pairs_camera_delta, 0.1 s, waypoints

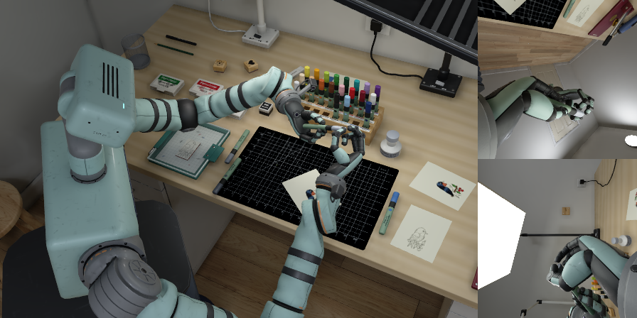R 226 -71 1150, -18 -98 -3, 88 -17 45, 0, tips 15 30 90, 15 49 92, 5 36 63. L 187 -73 1223, 46 11 -88, -2 -99 -13, 5, tips 13 -31 105, 18 -49 105, 4 -49 105. Camera 1195, -10 -65 -75

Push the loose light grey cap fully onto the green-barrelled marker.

R: position x=-2 y=-3 z=+2 rotation rx=-2.8 ry=-0.6 rz=+5.7 grip=+1 thumb thumb_x=+0 thumb_y=+0 thumb_z=+0 index index_x=+0 index_y=+0 index_z=+0 middle middle_x=+0 middle_y=+0 middle_z=+0 | L: position x=+0 y=-1 z=+0 rotation rx=+0.0 ry=+0.2 rz=-0.2 grip=-5 thumb thumb_x=+0 thumb_y=-12 thumb_z=-4 index index_x=-1 index_y=+9 index_z=-3 middle middle_x=+0 middle_y=+5 middle_z=-2
